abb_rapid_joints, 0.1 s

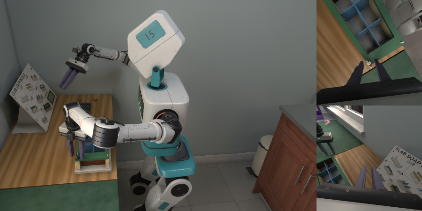R joints 93 71 -70 103 -74 62 -11, 551 -247 287, 54 54 -64, 71 -71 0, 18. L joints 112 30 -111 100 -73 77 -49, 456 120 107, 0 0 -100, -91 40 0, 44. Torso joints 324. Base. Camera 291 1126 1004, -17 -84 -52, -98 16 7
T_ROB_R: MoveAbsJ [92.5,70.6,-70.0,103.4,-74.2,62.3,-11.5], vmax, fine, tool0;
T_ROB_R: g_MoveTo 18.0;
T_ROB_L: MoveAbsJ [111.9,29.5,-111.4,99.7,-72.8,77.3,-49.2], vmax, fine, tool0;
T_ROB_L: g_MoveTo 43.5;
Set_torso [324.1];
Set_base [0.0,0.0,0.0];

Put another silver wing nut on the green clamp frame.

T_ROB_L: MoveAbsJ [112.1,29.5,-111.1,99.6,-72.6,77.6,-49.3], vmax, fine, tool0;
Set_base [-0.1,0.0,0.0];
